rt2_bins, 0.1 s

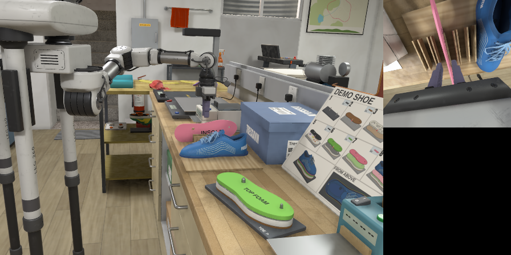R 650 300 134, 0 0 -100, 22 -97 0, 22. Base. Camera 626 -1043 445, -2 96 -27, 100 4 4

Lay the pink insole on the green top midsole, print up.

0 128 129 122 128 128 126 203 128 128 128
